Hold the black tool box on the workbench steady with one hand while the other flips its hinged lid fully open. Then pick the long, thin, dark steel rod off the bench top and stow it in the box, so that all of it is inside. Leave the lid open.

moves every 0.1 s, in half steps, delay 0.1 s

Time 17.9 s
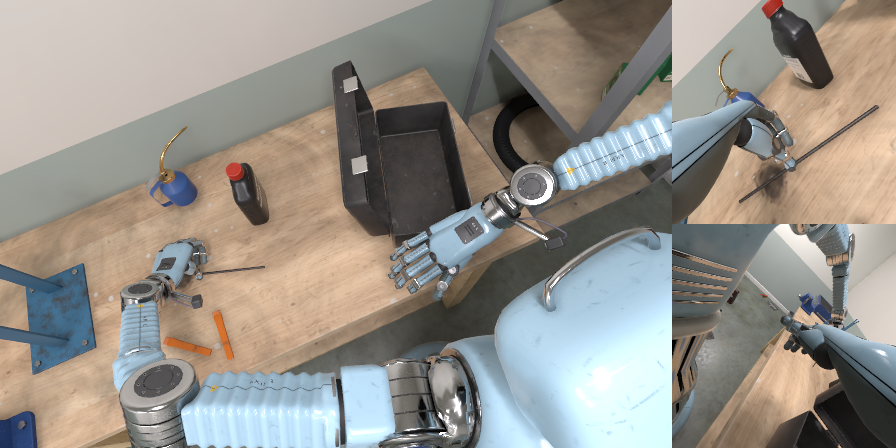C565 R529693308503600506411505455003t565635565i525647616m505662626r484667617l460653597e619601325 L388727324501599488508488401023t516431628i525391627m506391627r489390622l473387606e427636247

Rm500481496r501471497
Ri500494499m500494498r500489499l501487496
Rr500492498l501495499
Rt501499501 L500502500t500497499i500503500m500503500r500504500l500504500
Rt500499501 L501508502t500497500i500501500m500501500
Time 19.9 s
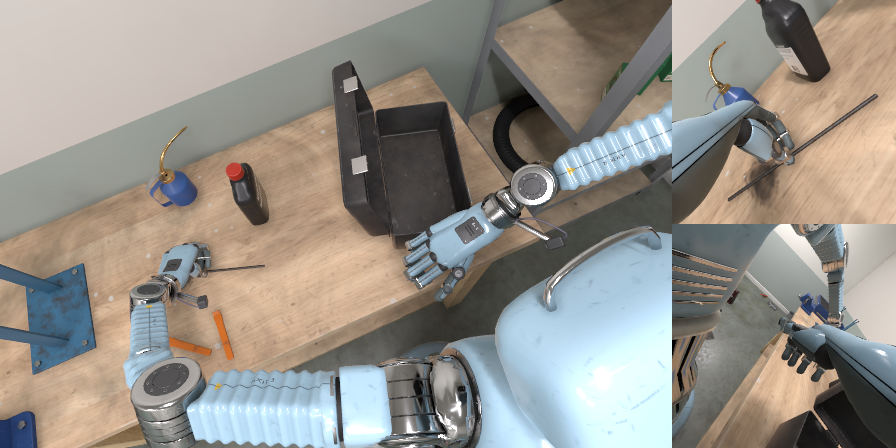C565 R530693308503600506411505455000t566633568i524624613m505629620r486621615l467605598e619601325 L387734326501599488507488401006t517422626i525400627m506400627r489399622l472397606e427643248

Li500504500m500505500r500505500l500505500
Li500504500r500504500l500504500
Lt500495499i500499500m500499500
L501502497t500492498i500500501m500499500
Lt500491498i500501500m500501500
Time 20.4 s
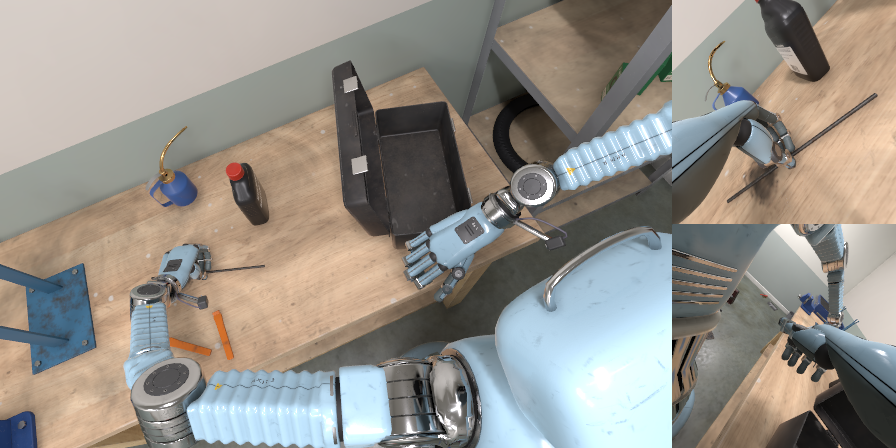C565 R529693308503600506411505455000t566633568i524624613m505629620r486621615l467605598e619601325 L388734325501599488507488401006t516426627i525404626m506405627r489406622l472403606e427643248

Lt500492498i500503500
Lt500496499i500502500r500503500l500503500
Lt500499500i500499500m500501500
Lt500501500i500499500
hold
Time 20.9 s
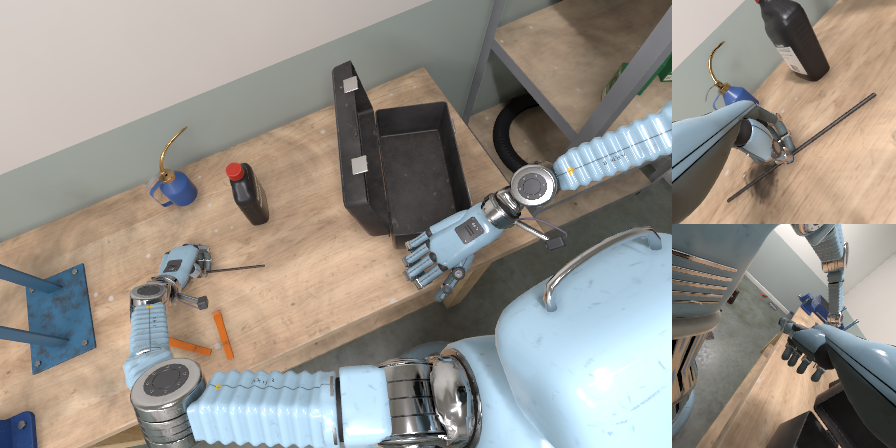C565 R529693308503600506411505455000t566633568i524624613m505629620r486621615l467605598e619601325 L388734325501599488507488401000t516421626i525405627m506405627r489408622l472406606e427643247

hold
L511504496500504500500t500499500
L523504493500508500500
L543504488499514498500
L561504485499522498500
L574504480500528500500t501497499i500503500m500503500r500501500l500501500
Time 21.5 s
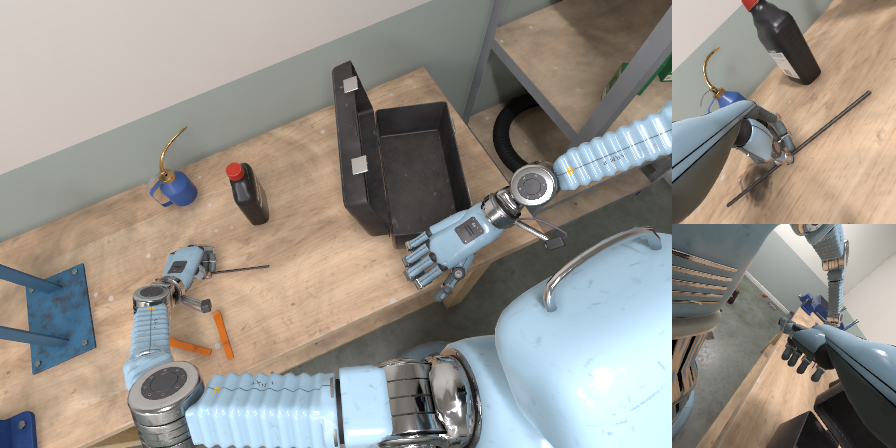C565 R529693308503600506411505455000t566633568i524624613m505629620r486621615l467605598e619601325 L392734324500599488501488401000t516421626i525405627m506406627r489409622l472406606e427641246

L584504479500530500500
L588504477499532498500
L588504477499532498500
L587504476499532498500
L587504476499534498500
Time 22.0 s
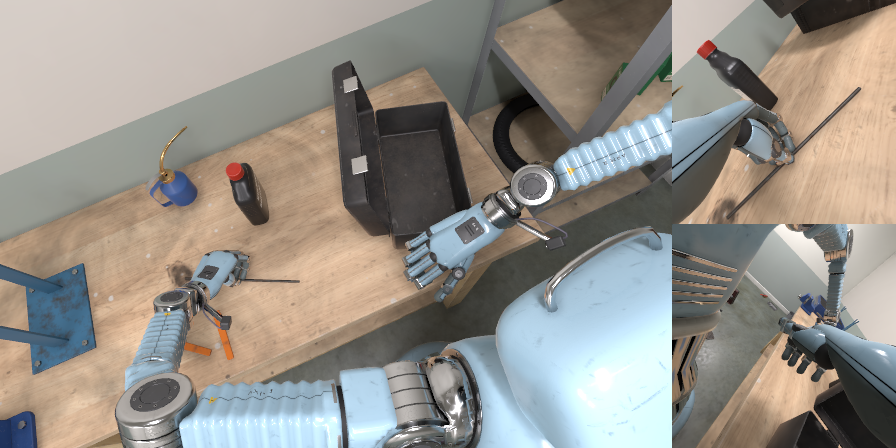C565 R530693308503600506411505455000t566633568i524624613m505629620r486621615l467605598e619601325 L413734319496599488474488404000t517421626i525406627m506407627r489410622l472407606e428634242

L587504476499534498500e502488495
L587504476499532498500e502490495
L589504475499532498500e502490499
L589504475499534498500e501490504
L587504476499534498500e501492508
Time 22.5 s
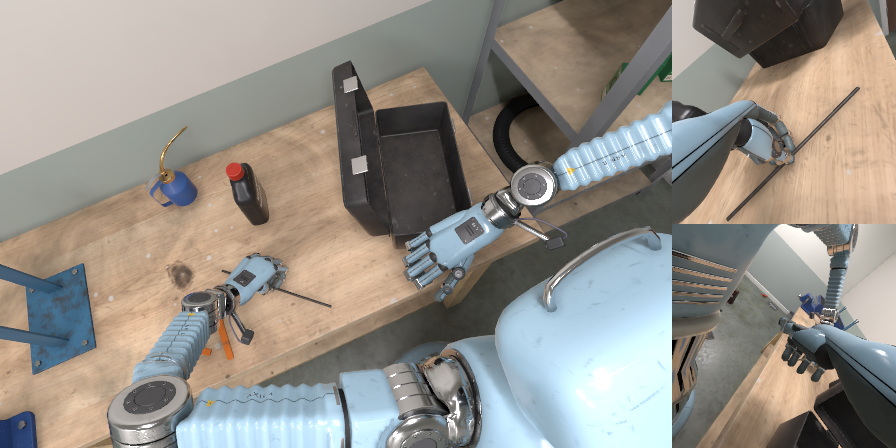C565 R530693308503600506411505455000t566633568i524624613m505629620r486621615l467605598e619601325 L436734313493599490447488416000t517421626i525406627m506407627r489410622l472407606e429629241

R500500500 L587504476499532498500e501492508
L586504474500532500500e501494508
L588504473500534500500e500498511
L586504474497532499500e499504513
L586504474497532499500
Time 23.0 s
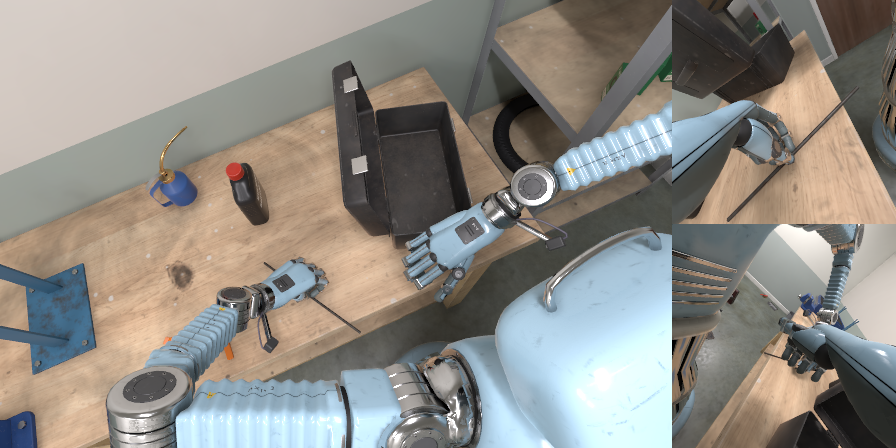C565 R530693308503600506411505455000t566633568i524624613m505629620r486621615l467605598e619601325 L459734308490599493425487436000t517421626i525406627m506408627r489410622l472407606e429626244

L586504474499532498500
L584504474499532498500
L577504477499530498500
L568504481499526498500
L548504486499518498500
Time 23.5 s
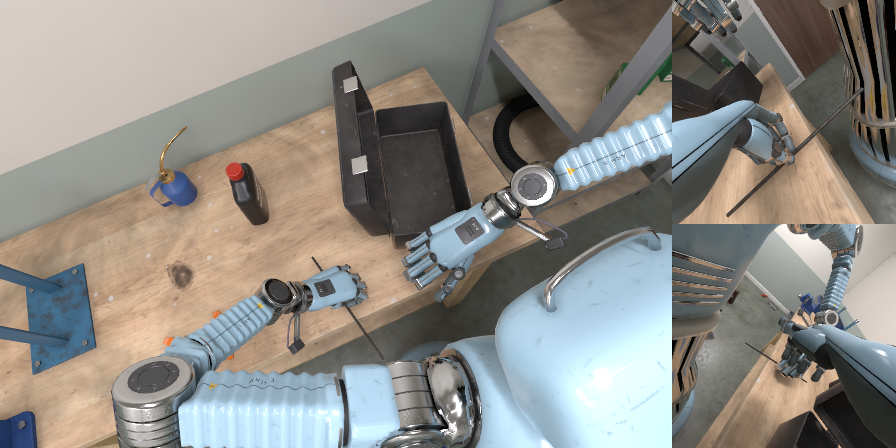C565 R530693308503600506411505455000t566633568i524624613m505629620r486621615l467605598e619601325 L481734302488599495409487460000t517421626i525406627m506407627r489410622l472407606e428630247

L531504492499512498500
L517504494
hold
hold
hold
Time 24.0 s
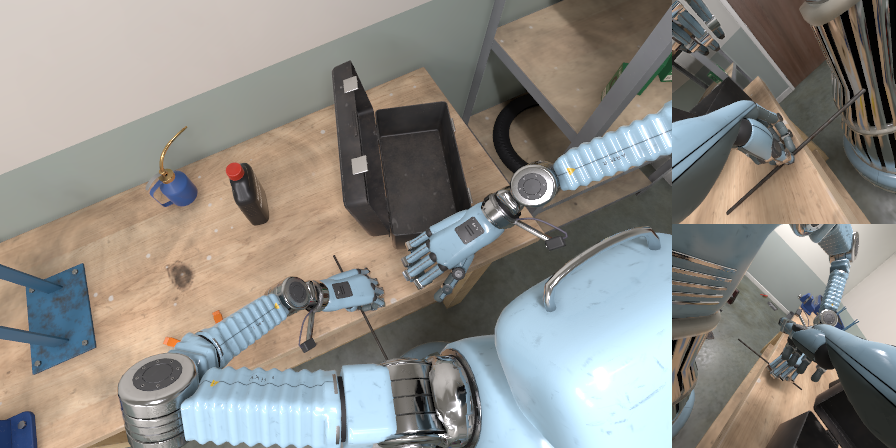C565 R529693308503600506411505455000t566633568i524624613m505629620r486621615l467605598e619601325 L488734300488599496406487469000t517421626i525406627m506407627r489410622l472407606e428634248

L500502500t500498500i500501500m500501500
L500498500t500499500i500501500m500501500
L499488498t500502500i500498500m500498500r500498500l500498500
L497478499t500504500i500496500m500495500r500495500l500495500
R496504495 L486466497500498500500t500509500i500488500m500487500r500489500l500488500
R492510490 L472460494500494500500t500510502i500484500m500487500r500484500l500481500
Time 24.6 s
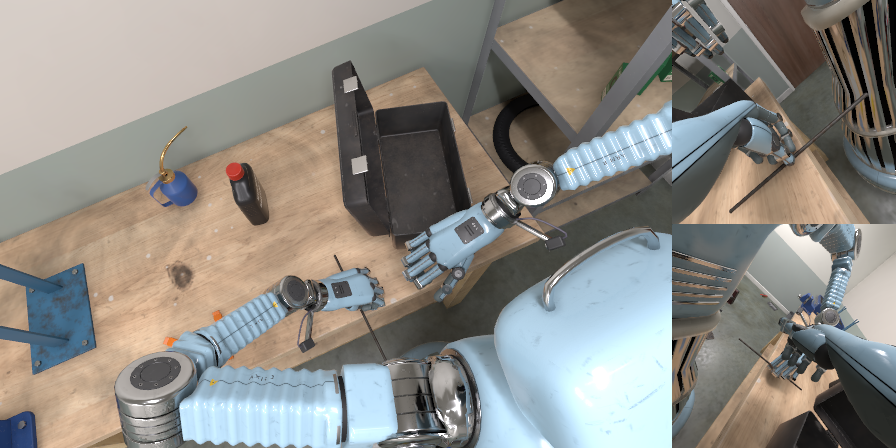C565 R529693308503600506411505455000t566633568i524624613m505629620r486621615l467605598e619601325 L488732300488599496406488469003t516424627i525405627m506405627r489408622l472405606e428630249

R485516484 L454468492500490500500t500507500m500487500
R482518481 L438478494500488500500t500504500r500489500l500490499
R474524478 L422480493500486500500t500502499
R465536469 L408476490500482500500
R457544461502502499500 L401476488500480500500t500500499
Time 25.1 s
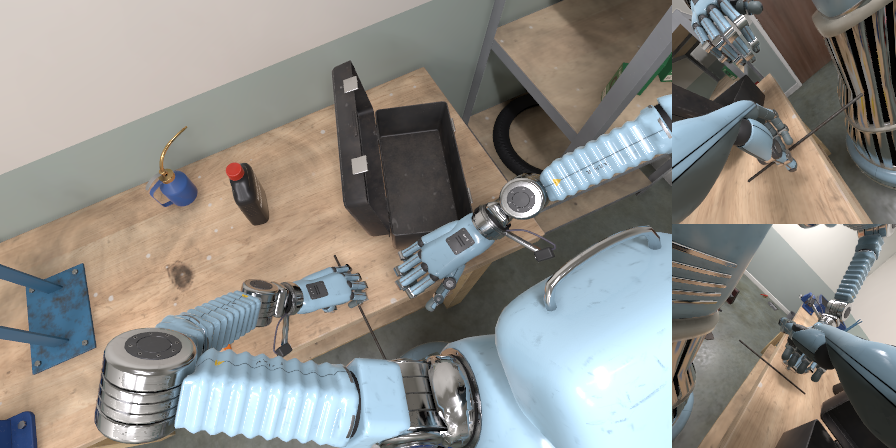C565 R525698304503600506411505455000t566633568i524624613m505629620r486621615l467605598e612602327 L474724298489599495409488460027t517432628i525389627m507389628r489389622l472385606e435610253

R453548456 L400476489500480500500t500499499
R451550455 L397476488499480503500t500498498
R451550455501502502500 L399476487499480503500t500500499
R451548455 L399476487498480501500
R451550455 L401476486498478501500
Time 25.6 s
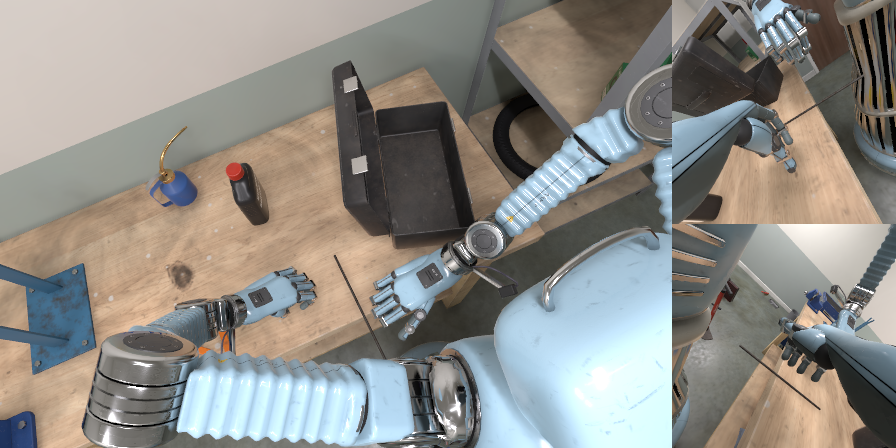C565 R512711292504600506410506457000t566633568i524624613m505629620r486621615l467605598e589609331 L447717295490599494418488444029t516433627i525389627m507389628r489388622l472385606e438603252

R451550455503502501500 L409480485498480501500
R453546456 L432484490500486500500
R457542461e428534480 L457490493500492500500
R464536467e444530483 L480496497499496503500
R473528474
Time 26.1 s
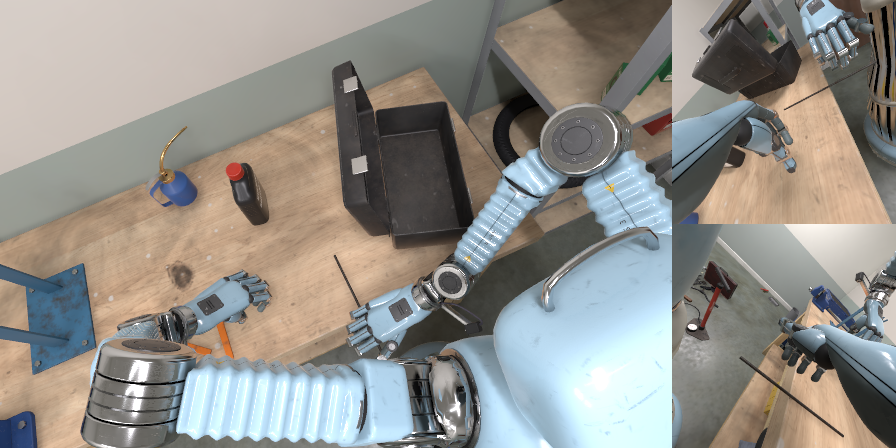C565 R499724281504600507410507458000t566633568i524624613m505629620r486621615l467605598e567620327 L427712293492599492427489432029t516433627i525389627m507389628r489388622l472385606e437604251

R483518483
R491508493 L502498499
hold
R499500498
hold
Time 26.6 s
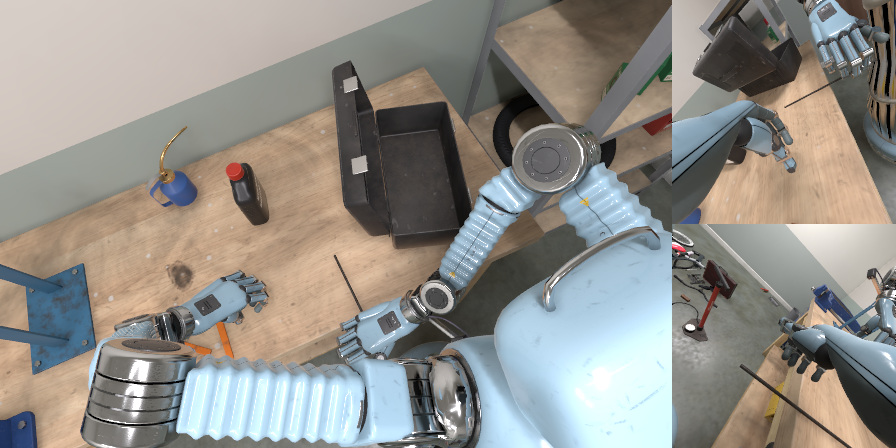C565 R494729277504600508410507458000t566633568i524624613m505629620r486621615l467605598e561624325 L426712293491599491428487432029t516433627i525389627m507389628r489388622l472385606e437604251

R502500499
hold
hold
R503498501
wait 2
R500508500500502500500
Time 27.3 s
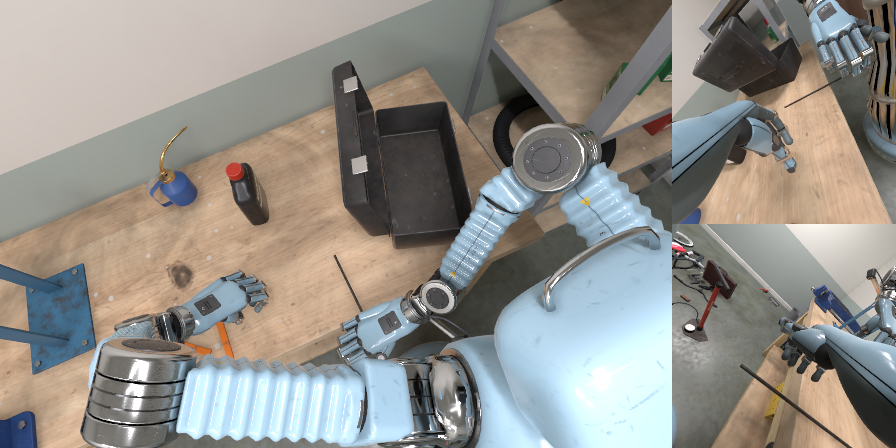C565 R495729277504600507410506458000t566633568i524624613m505629620r486621615l467605598e561624325 L426712293491599491428487432029t516433627i525389627m507389628r489388622l472385606e437604251

R497520499
R497536499
R498550501
R500556504e507568508
R502556506e519572512
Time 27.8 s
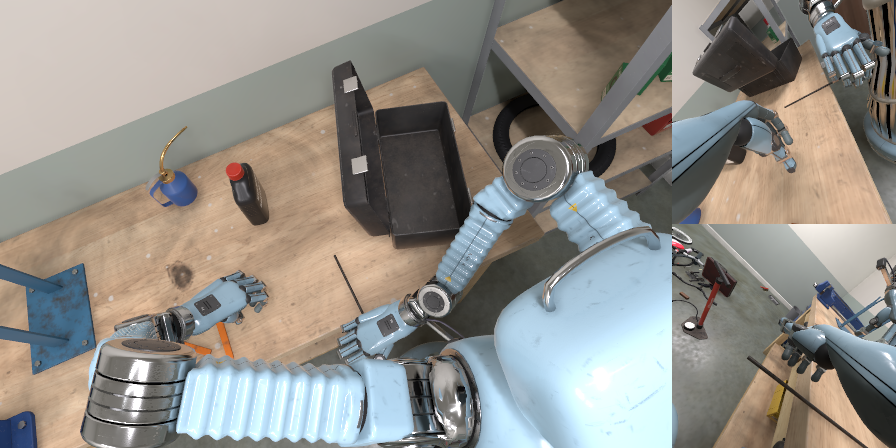C565 R494738277504600507409507458000t566633568i524624613m505629620r486621615l467605598e561632326 L426712293491599491428487432029t516433627i525389627m507389628r489388622l472385606e437604251

R510548505e526566512
R515536507e528548511
R521522509e528528511
R521510511i499481494m500479493r501481493l502485493e523512510
R518504508e518504508
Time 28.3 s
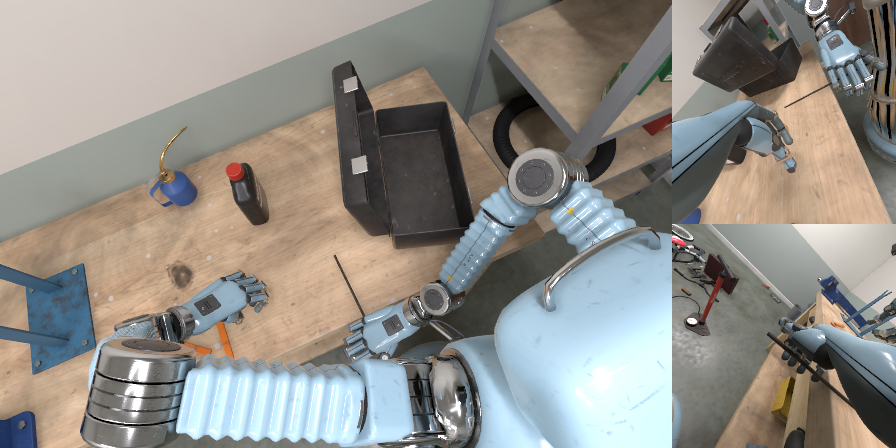C565 R497748279504600507409507459000t566633568i524623612m505628620r486620614l467605598e567647329 L426712293491599491428487432029t516433627i525389627m507389628r489388622l472385606e437604251

R512502504i499482493m501480492r501481492l501486493e510502505
Ri500485490m501483489r501484490l501488491e505500502
R500502500i500486489m500485489r501485489l501489490
Ri500488489m500486488r500487488l501490490
Ri500490488m500489487r500490487l500492489
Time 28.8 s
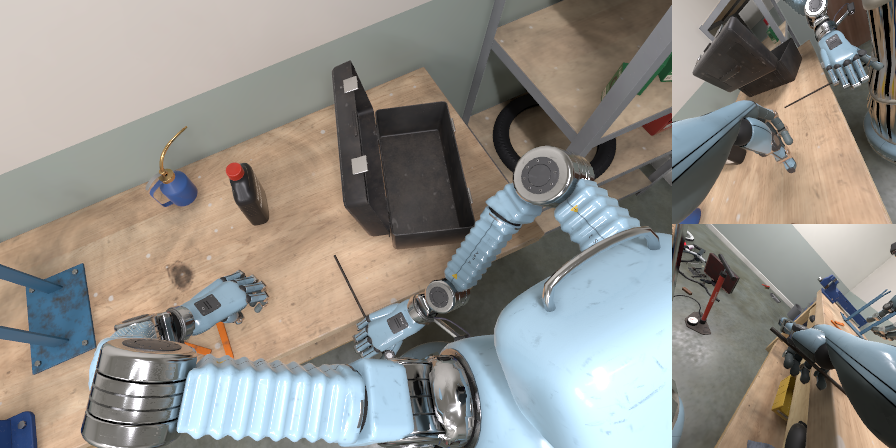C565 R499749280504600507409507459000t566633568i524593597m505595603r488589598l470581582e570648330 L426712293491599491428487432029t516433627i525389627m507389628r489388622l472385606e438604251

R500500500i500490488m500489486r500490487l500498498
R500502500i500490487m500489486r500490486l500502503
R499502498i500490487m500489486r500490486
Ri500493489m500492488r500493488l500500499
R499500498t499501499i500501500m500501500r500500501l500499499
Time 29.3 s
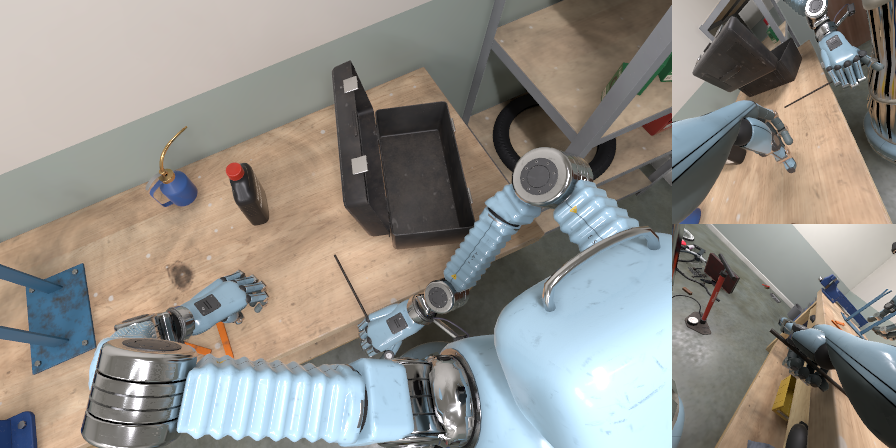C565 R499749280504600507409507458000t566633568i524577577m505577581r488573576l469579580e569648330 L426712293491599491428487432029t516433627i525389627m507389628r489388622l472385606e438604251

R498502501t498501499i500501500m500501500r500500501
R498502501t496502499r500501500l500499499
Rt495502499i500500499m500500499r500500499
R499500498t495502499i500500499m500500499r500500499
R499502498t496502499l500499499
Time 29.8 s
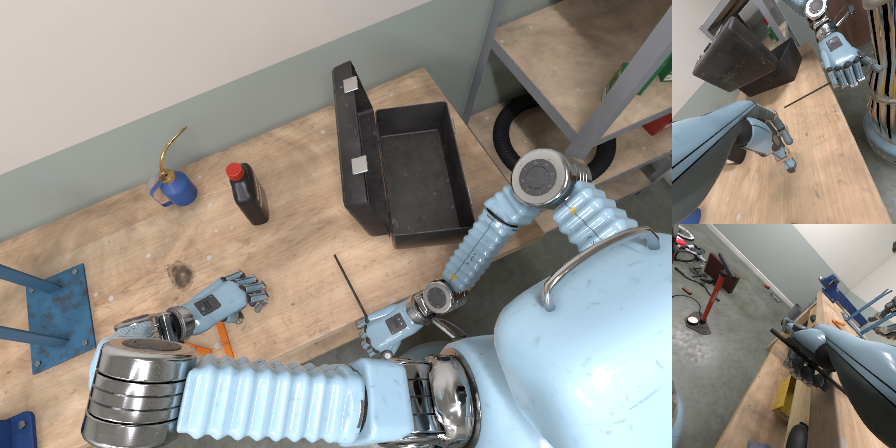C565 R498750280504600507409507459000t561635567i524577576m505577579r488572575l469577578e569648330 L426712293491599491428487432029t516433627i525389627m507389628r489388622l472385606e438604251

Rt496501499i500499498m500499498r500499498l500499499
Rt497501499m500499498
Ri500499498
Ri500500498m500499498r500500498l500499499
Rt499500499i500500498r500500498
R500502500i500500498m500500498
Rm500500498r500500498l500499499
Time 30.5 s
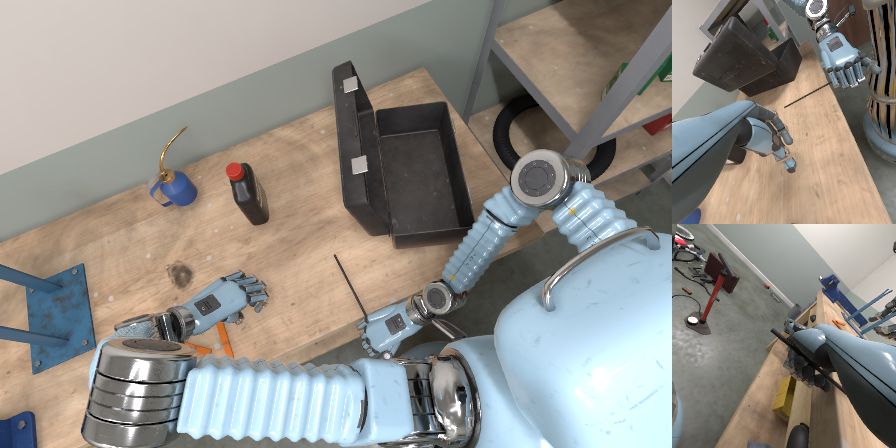C565 R498750280504600507409507459000t556637565i524577572m505576576r488572572l470575576e569649329 L426712293491599491428487432029t516433627i525389627m507389628r489388622l472385606e438604251

R499502498i500500498
Rm500500498r500500498
Ri500500498m500500498l500499499
Rm500500498r500500498
Ri501500498m500500498
Rm500500498r500500498
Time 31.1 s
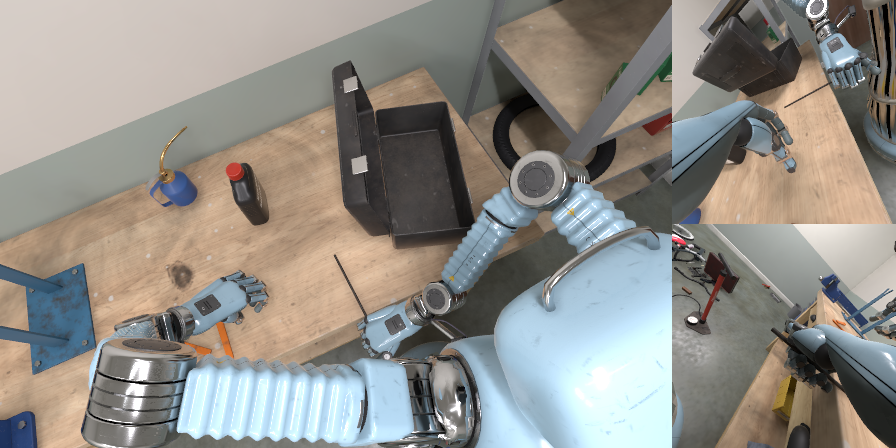C565 R498750280504600507409507459000t556637564i524577568m505576572r488572568l470574575e569649329 L426712293491599491428487432029t516433627i525389627m507389628r489388622l472385606e438604251

Ri500500498m500500498l500499499
Rm500500498r500500498
R500496500i500500498m500500498
R500492500m500500498
R502486499i500500498m500500498r500500498l500500499
R502482499m500500498
